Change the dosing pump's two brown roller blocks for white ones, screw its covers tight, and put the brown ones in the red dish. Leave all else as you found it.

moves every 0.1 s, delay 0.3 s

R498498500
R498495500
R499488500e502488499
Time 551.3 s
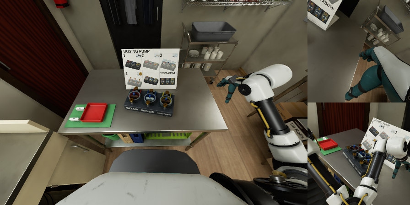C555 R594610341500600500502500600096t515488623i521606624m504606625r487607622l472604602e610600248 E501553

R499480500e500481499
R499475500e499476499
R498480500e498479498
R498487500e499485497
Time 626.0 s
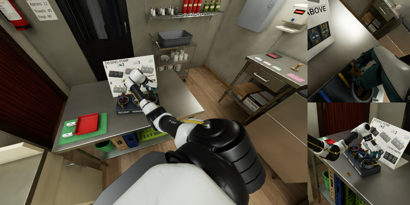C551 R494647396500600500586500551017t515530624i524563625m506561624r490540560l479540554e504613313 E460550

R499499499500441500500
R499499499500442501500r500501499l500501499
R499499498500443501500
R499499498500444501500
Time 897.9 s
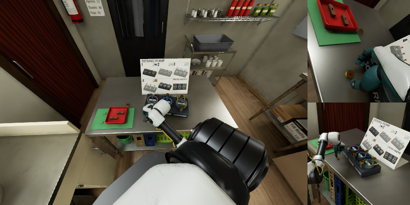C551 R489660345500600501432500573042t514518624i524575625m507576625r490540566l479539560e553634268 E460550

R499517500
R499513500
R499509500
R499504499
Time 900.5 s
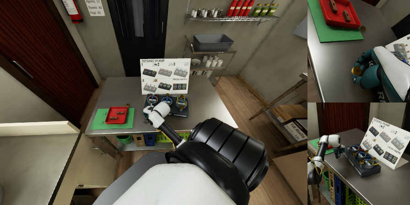C551 R489664345500600500432500573017t515531624i523565625m506563624r491540558l479540553e553634266 E460550

hold
R499483504500492500500r500502499l500501499
R500467508500483500500
R501456512501477500500
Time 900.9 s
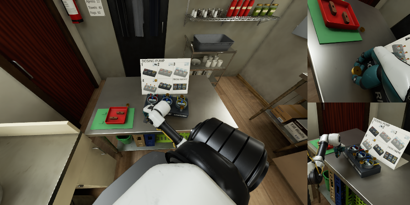C551 R489663345500600500432500573017t515531624i523565625m506563624r490541557l478541552e553634267 E460550

R502455513500476500500
R503459520499473500500
R505467533499469499500
R508477546499468500500
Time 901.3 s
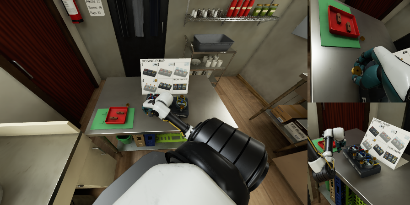C551 R490648349500600500414500552017t515531624i523565625m506563624r490543556l478542551e569622287 E460550

R509487555500469501500
R509494554500471501500
R507497548500474501500
R507497544500476501500t501518494i499488496m500493498
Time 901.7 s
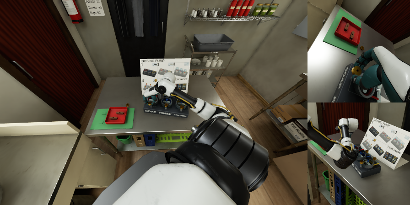C551 R493639363501600500401501516017t515531624i523565625m506563624r490543556l478542551e574606306 E460550

R507498539501479500500
R507499534501481500500
R505502527501484499500
R503508518501489499500
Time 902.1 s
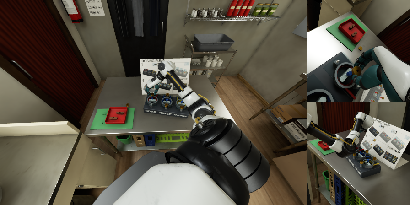C551 R496638383499600499402499480017t515531624i524565625m506563625r490543556l478542551e555606319 E460550

R502513508501495499500
R502512501
R502507499
R501502498
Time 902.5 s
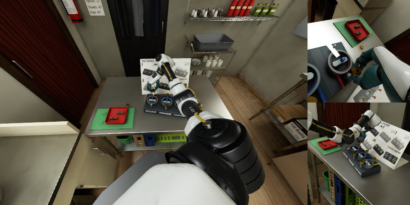C551 R498641393499600499408499461017t514531624i524564625m506563625r490543556l478542551e537599329 E460550

Rt504518494
hold
hold
hold
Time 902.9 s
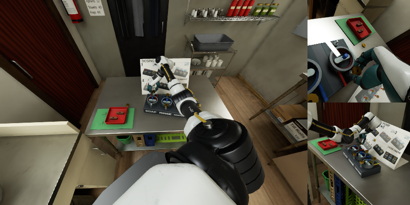C551 R499644394500600500408500460017t514531624i524564625m506563625r490543556l478542551e535599329 E460550

R500498498500499500500
R501497497
R501497497500500500500
hold
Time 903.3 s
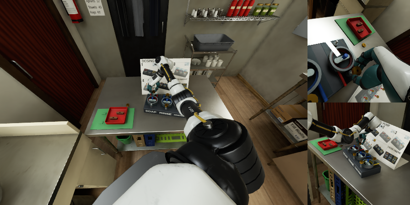C551 R499645394500600500408500460017t515531624i524564625m506563625r490543556l478542551e535599329 E460550

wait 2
R499498498
R499499498
R499501498
R499504498
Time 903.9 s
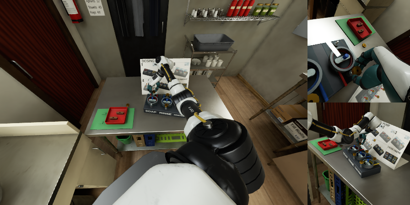C551 R499644393500600500408500460017t515531624i524564625m506563625r490543556l478542551e535599329 E460550

R499504498
R500504498
hold
hold
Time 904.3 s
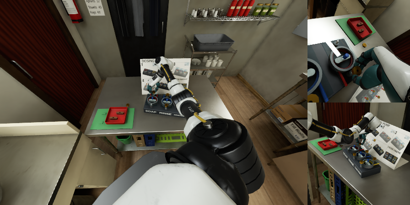C551 R499646394500600500408500460017t515531624i524564625m506563625r490543556l478542551e534600329 E460550

hold
R501498499501518500500t504521493i497486495m500491496
R501498499501536499500t504524491i497485494m500490495
R501498498501546500500i497484494
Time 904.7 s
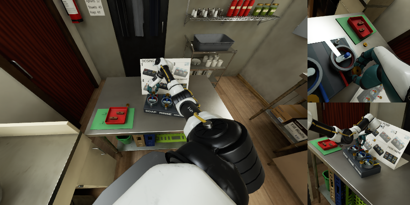C551 R499647393500600500408500460017t515531624i524564625m506563625r490543556l478542551e534600329 E460550

R501498498500547500500m499490496
R500497498500548501500
R499498499500548500500
R499498499501548500500
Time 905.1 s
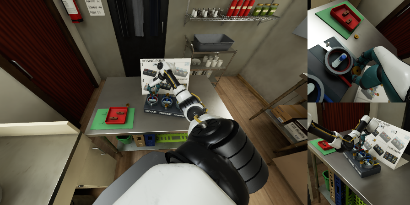C551 R499648394501600500400501499017t515531624i523564625m507562624r490543556l478542551e547606322 E460550

R499498499501550500500
R499498499501552500500
R499498499501554500500
R499498500501556500500
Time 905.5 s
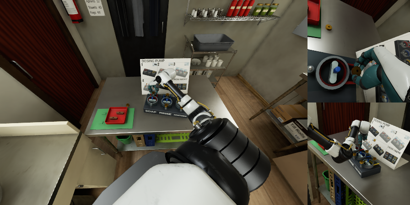C551 R499647394501600499422501562017t515531624i523564625m506561624r490543556l478542551e556613311 E460550

R499498500500557499500
R499497500500558499500t503526490m500492497
R499497501500557499500
R499497501500558499500
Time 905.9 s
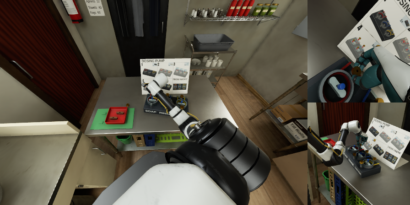C551 R499648394499600500486500599017t515530624i523563625m506561624r490543556l478542551e542624303 E460550

R499497501499558499500
R500497500500558499500t506527490i498487495
R500497500500556499500
R500497500500552499500
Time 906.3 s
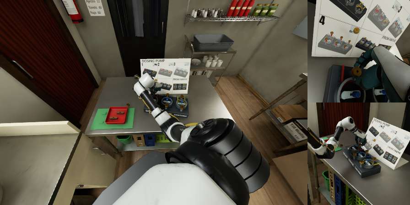C551 R499648394499600500562500578017t513530624i523562625m506561625r490543556l478542551e519623305 E460550

R500497500499543500500
R500496500499525500500
hold
Rt509527490m500490496
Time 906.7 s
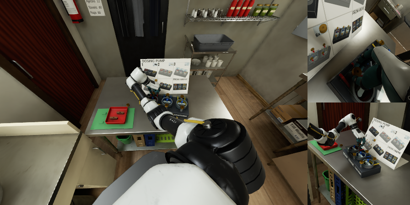C551 R499648394500600501599500511017t512530624i523562624m506562625r490543556l478542551e503610316 E460550

hold
Rt505517495i499492497m500494497
R500497499t500503500i500499500m500499500
R500497499500492500500t499498500i500502500m500502500
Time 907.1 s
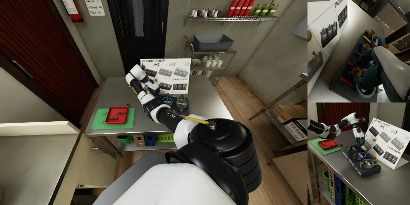C551 R499648393500600500599500489017t512530624i523562624m506562625r490543556l478542551e500603320 E460550

R499497499500474500500t499496500i500503500m500504500
R499497499500458500500t500494499i500507500m500507500r500499501l500499501
R500498498500448500500t502495500i500507501m500507500r500499502l501498504
R500498497500444500500t502497500i500503501r500498506l500499503
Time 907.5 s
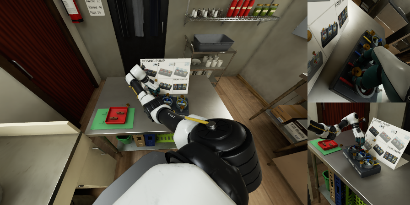C551 R499647393500600500600500493020t512528625i524564625m507563625r490543556l478542551e501604319 E460550

R500499497500442500500m500502500r500499504l501498505
R500498499500441500500t501500500i500499500r500497504l500499503
R500498499500441500500m500499500r500499505l500500503
R500498499500442500500l500500502
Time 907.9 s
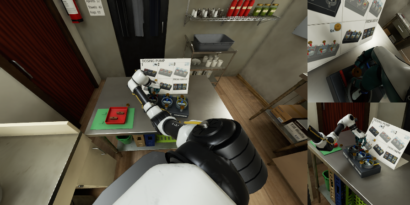C551 R499647393500600500582500557033t514523624i524571626m507571625r490542558l478541554e511619308 E460550

R500499499500443500500
R499498499500444501500l500500501
R499498498500444501500r500500501l501500501
R499498498499446501500
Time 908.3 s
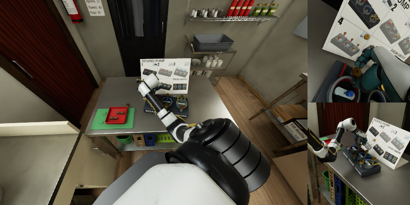C551 R499647393501600500513500599032t514523624i524570626m507571625r490540564l478540557e532625303 E460550

R500498499499449501500
R500497500499451501500l500499501
R500498500499452501500
R500498500499453501500
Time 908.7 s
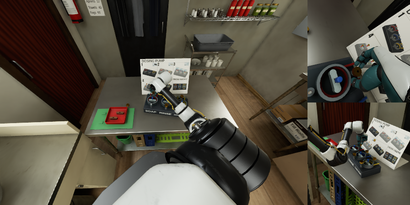C551 R498647393502600501438501578032t514523624i524570626m507570625r490540566l479540559e553618308 E460550

R500497500499452501500
R499497500499454501500
R498497499499457500500
R499498498500460500500
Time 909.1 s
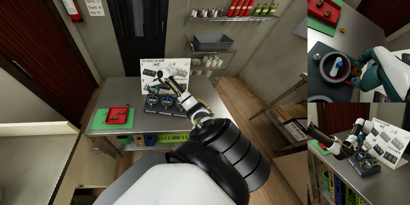C551 R498648393501600501402501521032t514523624i524570626m507570625r490540566l479539560e552609318 E460550

R499497497500472500500
R499497497500487500500
R501497497
hold
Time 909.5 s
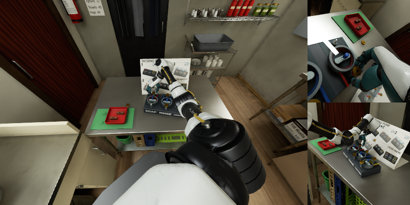C551 R498648393500600501408500460032t514523624i524570626m507570625r490540566l479539560e534600328 E460550

Rt501503500i500496500m500496500
Rt501511500i500494500m500490500
Rm500495500
Rt500504500i500494500m500495500
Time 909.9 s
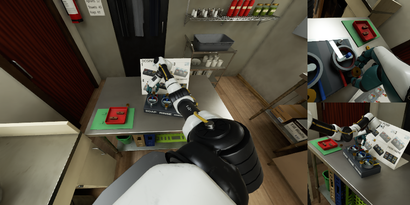C551 R498647393500600501413500450032t514523624i524570626m507570625r490540566l479539560e531598330 E460550

Rt500506498i500496499m499497498r500500499
Rt501517494i499492497m499491496r500500497l501501498
R500498498500501500500t503527489i498488495m499487494
R500498499500513500500t503527490r500500497l501500497
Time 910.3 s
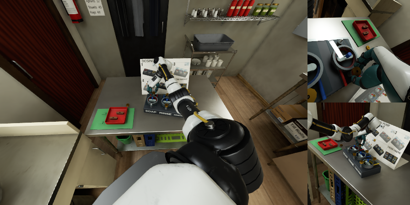C551 R498647393500600500413500450021t515528625i524564626m507564626r490540566l479539560e530598330 E460550

R500498499500529500500t503527490i498487496m500487495r500500497l500500497
R500498498500539500500t502526490r500500497
R500498498500543500500r500500497l500500498
R500498498500547500500r500500497l500501498
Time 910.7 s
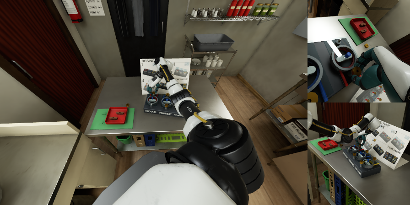C551 R499647393500600500408500461018t516530624i524563625m506563625r490540563l479539557e533599329 E460550

R499498498501548500500
R499498499501548501500t502524492i498489497m499488495r500501497l500501498
R499498499500547501500t503527490i498488496m499486494l500501498
R499498499500549500500l500501498
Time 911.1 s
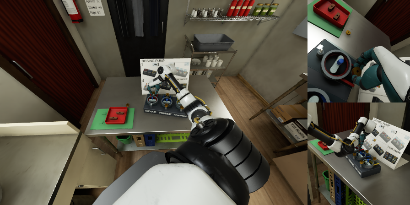C551 R498647393501600500405501531018t515530624i524562625m507563625r490540559l479540554e554610316 E460550

R499498499500550500500r499501499
R499498499500553500500
R499498499500555499500
R499498499500557499500t505527490r500502499
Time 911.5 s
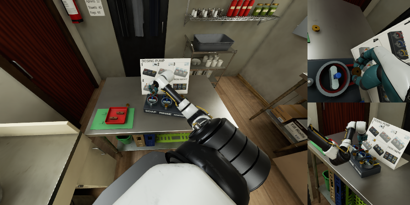C551 R498647393500600500438500579018t514530624i524562625m507563625r490541557l478541552e555616309 E460550

R500498499500559499500
R500498499499559499500
R499498499499559499500
R499498499499559499500
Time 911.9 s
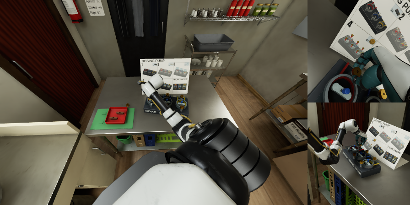C551 R498647393499600501512499599018t514530624i524562625m507563625r490542556l478542551e537625302 E460550

R499498499499560499500
R499498499499557499500
R500497499499554499500
R500497498499545500500
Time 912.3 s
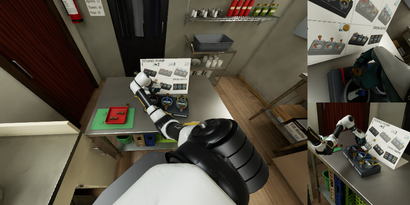C551 R499647394499600501582500558017t515530624i524562625m507563625r490543556l478542551e514621307 E460550

R500497498499526500500
hold
hold
Rt505523492i498490497m499488495
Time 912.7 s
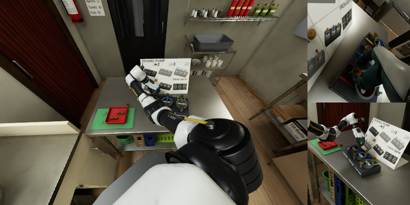C551 R499647394500600501600500493017t514530624i524561625m507563625r490543556l478542551e501606318 E460550

R500498498499496500500t502510497i499496498m499495498
R500498499499480500500t500499500i500501500m500501500
R499498499500463500500t499497500i500503500m500503500
R500498498500451500500t499496500i500504500m501505500
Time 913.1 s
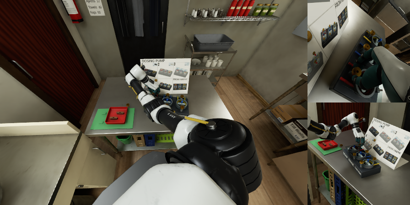C551 R499647393500600501600500490018t515530624i524562625m507563625r490543556l478542551e500604320 E460550

R500499498500445500500t500494500i500507500m500507500r500499504l500499501
R500499498500442500500t500496500i500506500l501498505
R500498498500442500500t501498500m499503500r500498507l500499504
R500498498500442500500m499500500l500499503
